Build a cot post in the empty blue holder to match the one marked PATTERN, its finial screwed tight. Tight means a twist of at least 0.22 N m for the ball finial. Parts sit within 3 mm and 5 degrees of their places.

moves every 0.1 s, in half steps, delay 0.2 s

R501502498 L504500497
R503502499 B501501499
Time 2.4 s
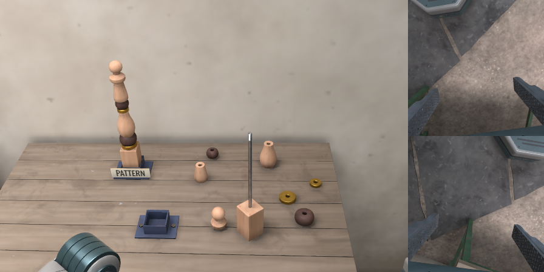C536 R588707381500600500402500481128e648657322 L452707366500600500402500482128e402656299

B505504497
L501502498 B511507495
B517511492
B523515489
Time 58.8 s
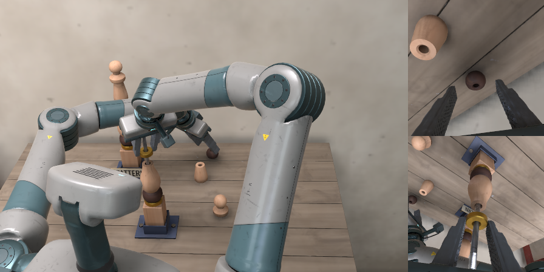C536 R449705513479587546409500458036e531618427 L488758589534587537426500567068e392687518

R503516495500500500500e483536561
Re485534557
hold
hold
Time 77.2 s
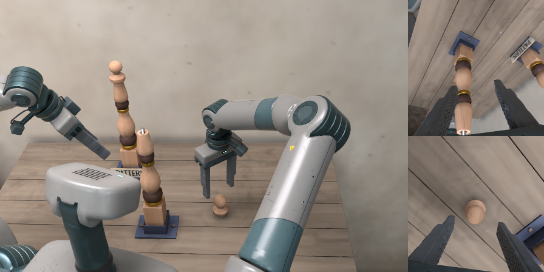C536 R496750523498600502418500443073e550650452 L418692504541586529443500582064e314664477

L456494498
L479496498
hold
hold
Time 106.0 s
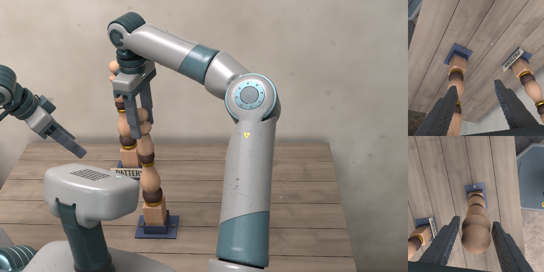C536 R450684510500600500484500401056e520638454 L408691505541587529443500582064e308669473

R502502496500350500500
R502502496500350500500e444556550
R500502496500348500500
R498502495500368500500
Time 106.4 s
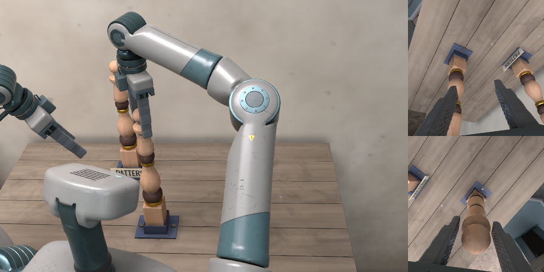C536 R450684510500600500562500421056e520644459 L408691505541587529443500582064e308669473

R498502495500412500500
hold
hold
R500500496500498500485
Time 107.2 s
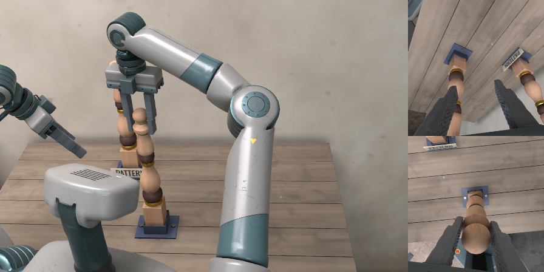C536 R450684510500600500595500469046e520648462 L408691505541587529443500582064e308669473

R502500496502564501500e449490503
R502500496502608501500
R502500496500636500500e444488501
R502500496500648500500
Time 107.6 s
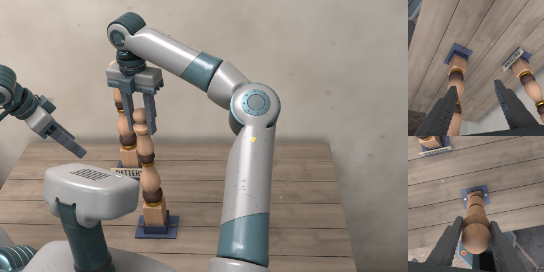C536 R450684510500600500584500446046e520644459 L408691505541587529443500582064e308669473

R502500496500650500500e441490502
R502500496500652500500
R502500496500652500500e436492503
R502500496500652500500
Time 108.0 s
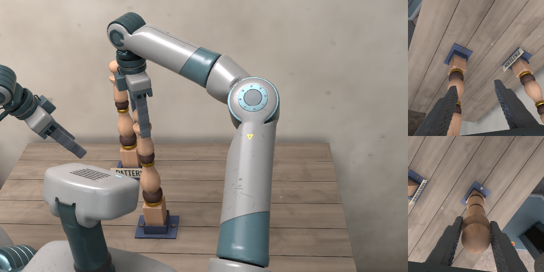C536 R450684510500600500518500402046e520638455 L408691505541587529443500582064e308669473

R502500496500650500500e431492503
R502500496502650501500
R502500496503652499500e428494506
R504500497501652498500
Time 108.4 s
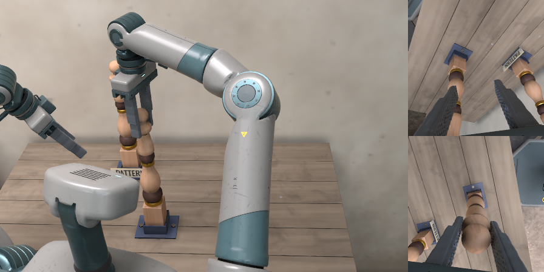C536 R450684510500600499439499421046e518632450 L408691505541587529443500582064e308669473

R504500497501652498500e421498510
R504500497501652498500
R504500497501652498500e417500510
R504502497501652498500
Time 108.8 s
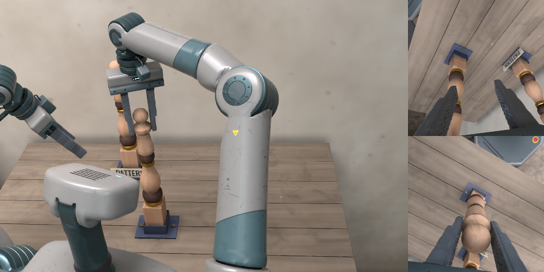C536 R450684510500600500400500492046e515626444 L408691505541587529443500582064e308669473

R504502497501650498500e411506513
R504502497501650498500
R504502496500652500500e409512517
R504500497500630500500
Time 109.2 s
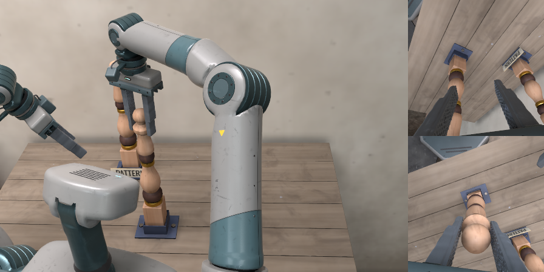C536 R450684510500600500427500569046e509620437 L408691505541587529443500582064e308669473

R504500496500588500500
hold
hold
hold
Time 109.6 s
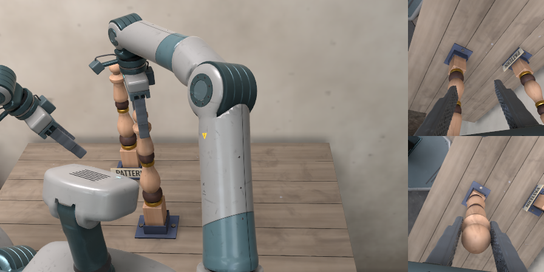C536 R450684510500600500477500597046e504617433 L408691505541587529443500582064e309669473

R504500497
R504500497500500500510
hold
hold
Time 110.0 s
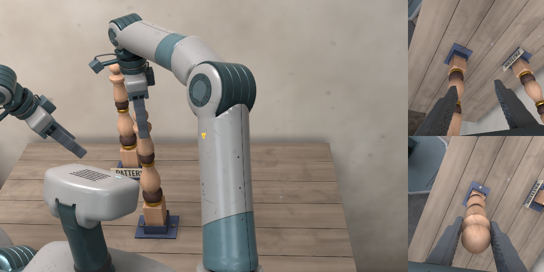C536 R450684510500600500478500598051e504617433 L408691505541587529443500582064e309669473

hold
R504502497500496500500
R504502497500458500500
R504502497500414500500
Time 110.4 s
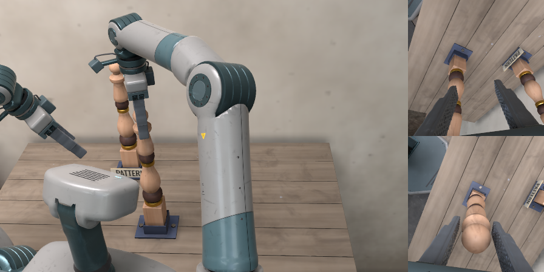C536 R450684510500600500478500597056e504617433 L408691505541587529443500582064e309669473

R504502497500374500500
R505502498500358500500e496576597
R505502498500352500500
R504502497500350500500e481574587
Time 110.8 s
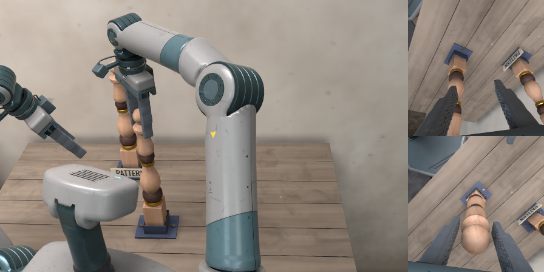C536 R450684510500600500429500571056e510621438 L408691505541587529443500582064e309669473

R503502495500348500500
R500502496500348500500e472576582
R502502496500350500500
R502502496500350500500e465574579
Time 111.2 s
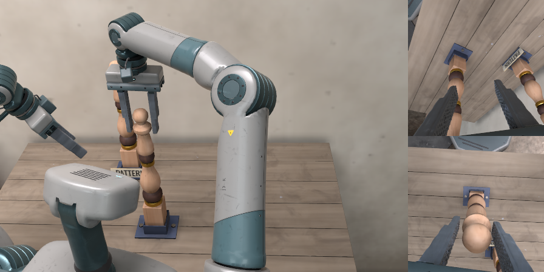C536 R450684510500600500400500495056e515627445 L408691505541587529443500582064e308669473

R502502496500350500500
R502502496500348500500e458570571
R502502496500348500500
R502502496500348500500e452566563
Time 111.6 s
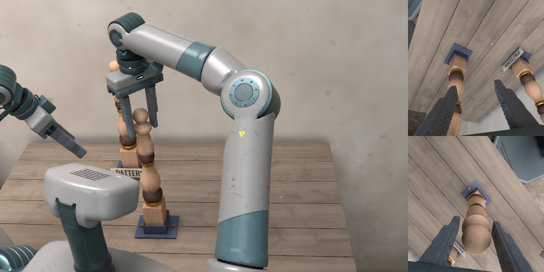C536 R450684510500600500445500417056e519634451 L408691505541587529443500582064e308669473

R500502496500350500500
R500502496500350500500e448562559
R500502496500350500500
R500502496500348500500e445558551
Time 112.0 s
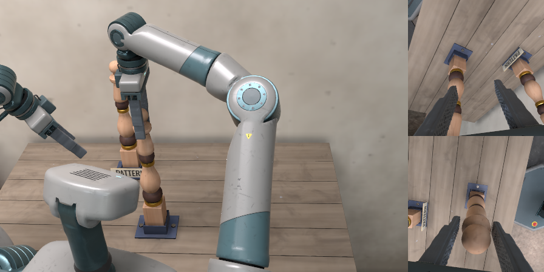C536 R450684510500600500514500401056e520640456 L408691505541587529443500582064e308669473

R500502496500348500500
R500502496500354500500e444552546
R500502496500390500500
R500502496500436500500
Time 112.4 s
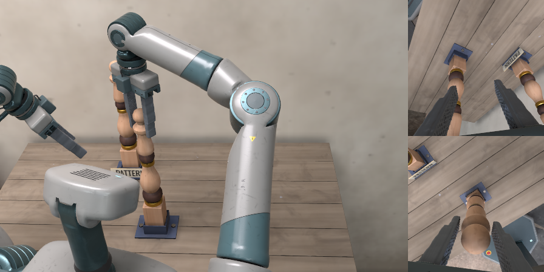C536 R450684510500600500588500452056e520645460 L408691505541587529443500582064e308669473

hold
R500500496500492500485
hold
hold
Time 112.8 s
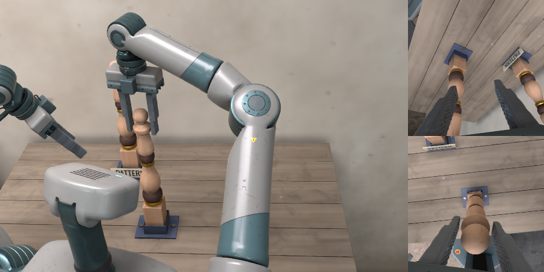C536 R450684510501600500595499469054e520647461 L408691505541587529443500582064e308669473

hold
R500500496501506503500
R500502496501542503500e448504510
R500502496502588501500
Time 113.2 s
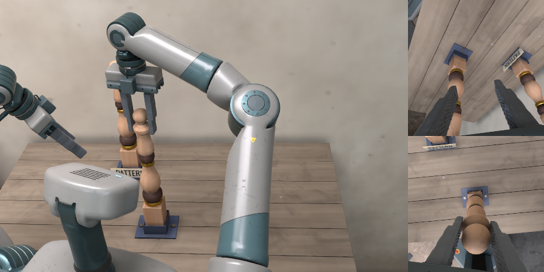C536 R450684510501600500595499469046e520647461 L408691505541587529443500582064e308669473

R502502496502626501500e445486499
R502502496502644501500
R502502496500650500500e443490503
R502502496500650500500
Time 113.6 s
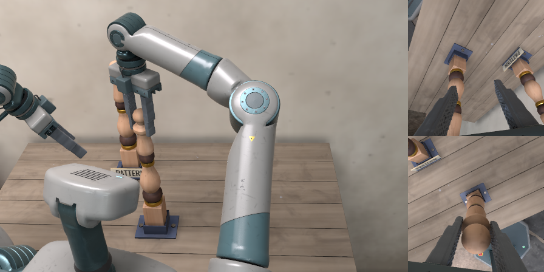C536 R450684510500600500564500423046e520642457 L408691505541587529443500582064e308669473

R502502496500652500500e437492504
R502502496500650500500
R502502496500652500500e433494504
R502502496500652500500
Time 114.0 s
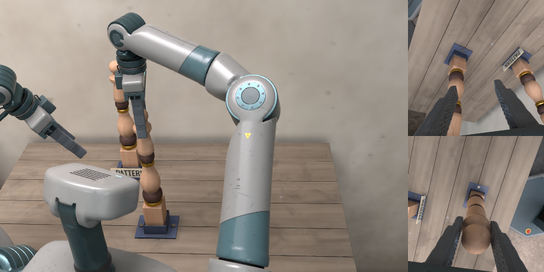C536 R450684510500600500476500403046e519636453 L408691505541587529443500582064e308669473

R504502497501652498500e428494506
R504502497501652498500
R504502497501652498500e422496508
R504502497503652499500
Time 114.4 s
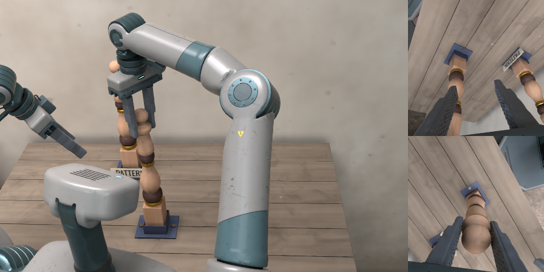C536 R450684510500600499412499453046e517630447 L408691505541587529443500582064e308669473

R504502497501650498500e417500510
R504502497501650498500
R504500497501650498500e410506515
R504500497501652498500
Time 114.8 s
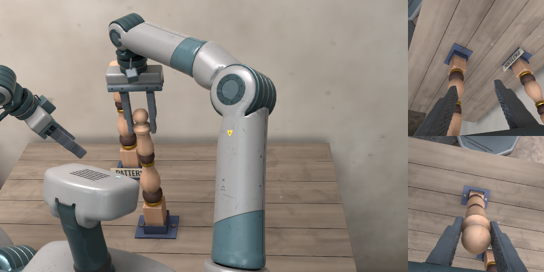C536 R450684510499600500403499523046e513623441 L408691505541587529443500582064e308669473

R505500498499648497500e410512520
R505500498498642499500
R505500498500610500500
R504500496500568500500
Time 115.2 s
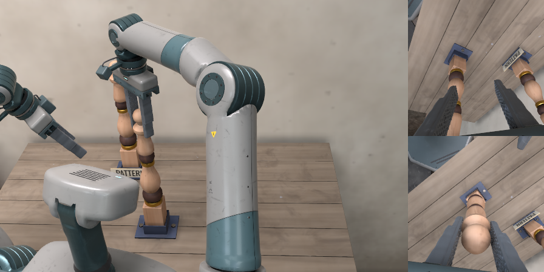C536 R450684510500600500451500587046e506618435 L408691505541587529443500582064e308669473

hold
hold
R505500498
hold
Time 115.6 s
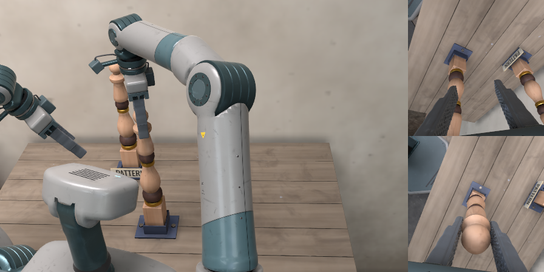C536 R450684510500600500478500598046e504616433 L408691505541587529443500582064e308669473

R504500497501500498510
hold
hold
R504502497500500500500
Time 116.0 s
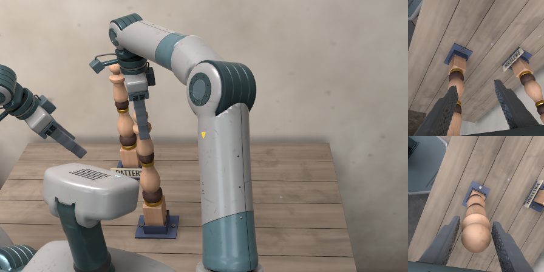C536 R450684510500600500478500598056e504616433 L408691505541587529443500582064e308669473

R504502497500488500500e473558576
R504502497500448500500e498576597
R504502497500406500500
R505504498499374502500
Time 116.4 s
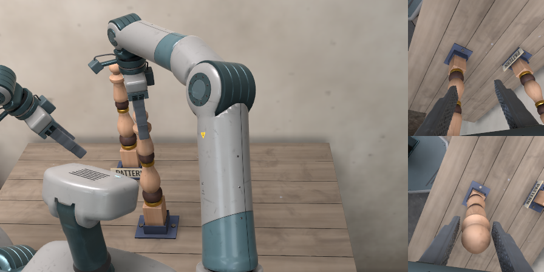C536 R450684510500600500471500596056e506618434 L408691505541587529443500582064e308669473

R506502496499362502500e492582597
R504502496500358500500
R500500496500358500500e472574582
R500502496500358500500
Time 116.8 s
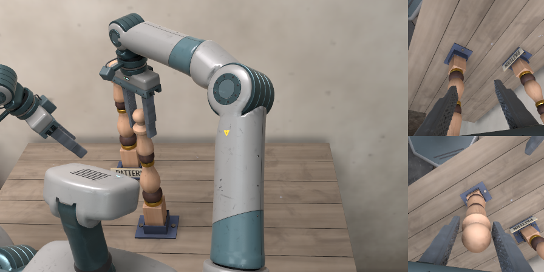C536 R451684511500600500415500553056e514625442 L408691505541587529443500582064e308669473

R501502498500358500500e465572579
R504502497500358500500
R504502497500356500500e458568571
R502502496500356500500
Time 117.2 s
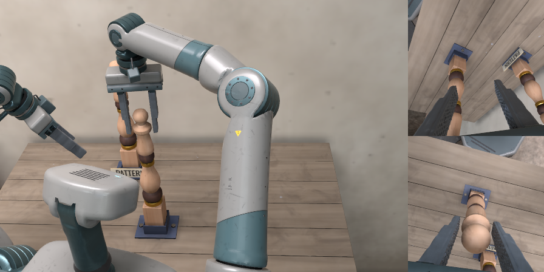C536 R450684511500600500405500468056e518631448 L408691505541587529443500582064e308669473

R502502496500370500500
R502502496500410500500
R502502496500452500500
hold
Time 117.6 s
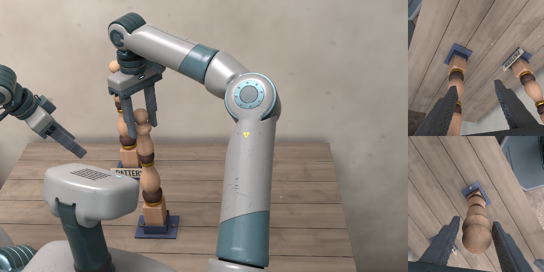C536 R450684511500600500442500419056e520637454 L408691505541587529443500582064e308669473

R500502496500496500493
hold
hold
R502500496500500500493
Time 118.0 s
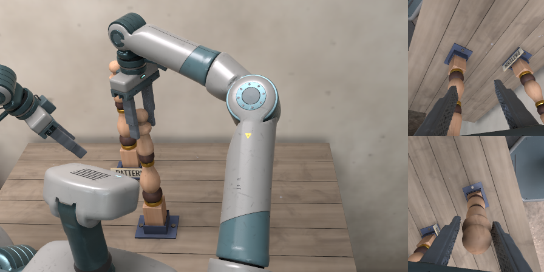C536 R450684511500600500448500414049e520638454 L408691505541587529443500582064e308669473

R502500496
hold
R502500496502512501500e444522528
R502500496502550501493
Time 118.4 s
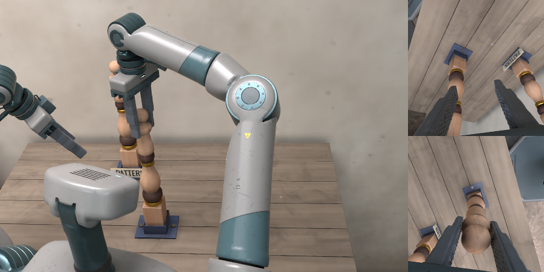C536 R450684511500600499448500414046e520638454 L408691505541587529443500582064e308669473

R502500496502588501504e437504513
R502500496500618500500
R502500496501630498500e430498510
R502500496501632498500
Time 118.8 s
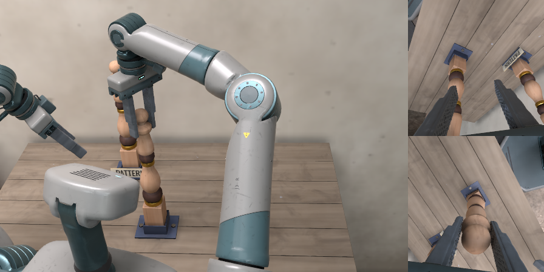C536 R450684510500600500421499439046e519634451 L408691505541587529443500582064e308669473

R504500497501634498500e428498511
R504500497501634498500
R504502497501634498500e423502511
R504502497501634498500
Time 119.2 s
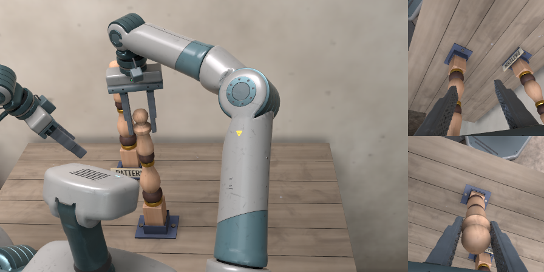C536 R450684510500600499400500508046e517629446 L408691505541587529443500582064e308669473

R504500497503628499500
R504500497500610500504e437526536
R504500497500590500500
R504500497500576500500
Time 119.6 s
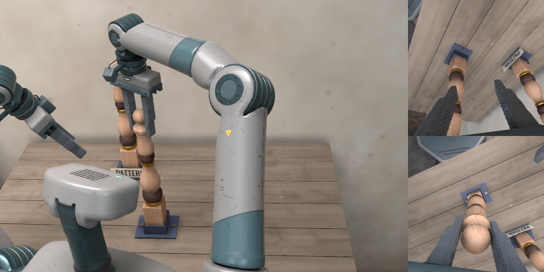C536 R450684510500600500428500570045e513624442 L408691505541587529443500582064e308669473

R504500497500570500500e450540551
R504500497500568500504
R504502497500560500500
R504502497500542500500
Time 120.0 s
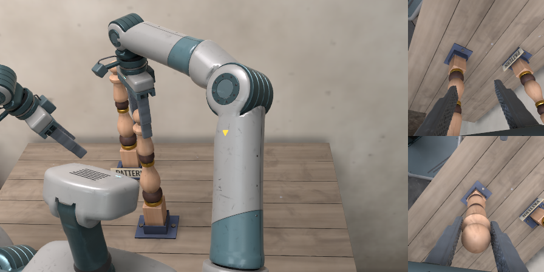C536 R450684511500600500460500592047e513623441 L408691505541587529443500582064e308669473

hold
hold
hold
R504502497500502500504
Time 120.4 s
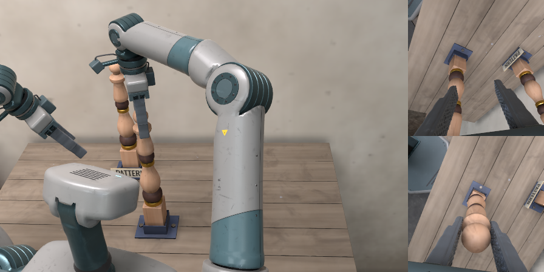C536 R450684511500600500478500597045e512623441 L408691505541587529443500582064e308669473

hold
hold
R502502496500518500500e454546555
R502502496500532500500e459552560
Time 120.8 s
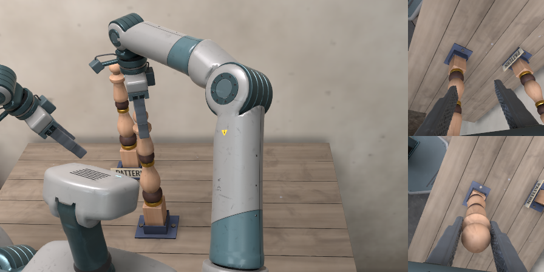C536 R450684511500600500478500598045e512623441 L408691505541587529443500582064e308669473

R502502496500532500500
hold
hold
hold
